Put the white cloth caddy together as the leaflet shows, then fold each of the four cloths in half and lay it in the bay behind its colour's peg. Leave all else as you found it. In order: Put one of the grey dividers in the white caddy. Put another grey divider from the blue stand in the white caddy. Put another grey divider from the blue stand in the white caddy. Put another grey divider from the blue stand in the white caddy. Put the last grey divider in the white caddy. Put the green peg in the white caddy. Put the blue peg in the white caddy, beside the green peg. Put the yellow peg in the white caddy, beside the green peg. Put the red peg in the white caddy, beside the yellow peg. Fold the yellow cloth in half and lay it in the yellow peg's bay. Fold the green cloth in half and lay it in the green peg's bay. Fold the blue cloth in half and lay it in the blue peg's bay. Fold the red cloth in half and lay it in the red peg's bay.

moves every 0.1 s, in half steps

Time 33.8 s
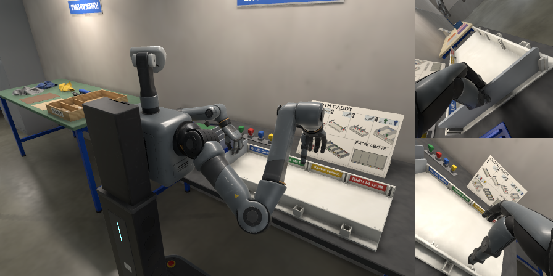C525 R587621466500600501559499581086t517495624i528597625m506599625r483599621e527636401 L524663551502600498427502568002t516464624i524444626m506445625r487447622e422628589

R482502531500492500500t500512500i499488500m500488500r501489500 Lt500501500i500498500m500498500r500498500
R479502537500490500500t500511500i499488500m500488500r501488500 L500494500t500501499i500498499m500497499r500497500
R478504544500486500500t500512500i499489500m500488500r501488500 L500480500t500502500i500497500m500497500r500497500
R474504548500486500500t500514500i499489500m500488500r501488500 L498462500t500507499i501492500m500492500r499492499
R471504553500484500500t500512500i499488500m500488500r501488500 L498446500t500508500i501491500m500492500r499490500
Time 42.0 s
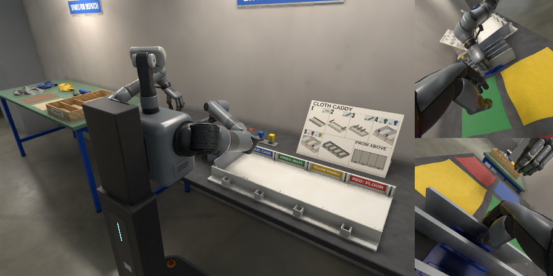C525 R492665606500600500423500564005t517535624i524557624m506556625r487554622e536628508 L444634638500600500412500547023t517473624i525433625m506434624r486434621e370605587

Rt500499500i500496500m500495500r500499499
Ri500496500m500499500
Rt500504499i500499500m500499499r500498499
Rt501517495i500495498m500497498r500498499
Rt503529488i499488494m500493496r500497499
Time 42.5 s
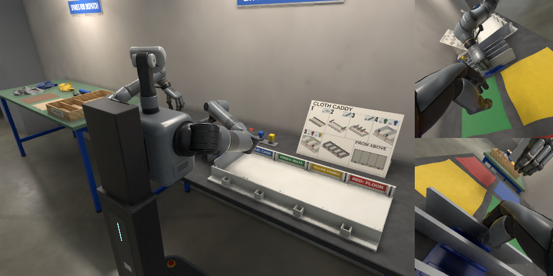C525 R491665606500600500423500564001t516536624i524554624m506554625r487554621e536628508 L444634638500600500412500547023t517473624i525433625m506434624r486434621e370605587

Rt505535483i499482491m500489495r500495498
R500498500
R500488500r500494497
R500474500
R502464498m500489494
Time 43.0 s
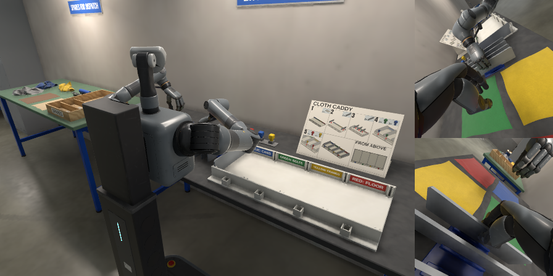C525 R492662606500600500423500564000t516538623i524554624m506554625r487554621e536627508 L444634638500600500412500547023t517473624i525433625m506434624r486434621e370605587

R502456498
R500448500e509470507
R500442500e507470507
R500436500e503472510
R500432498e505470507
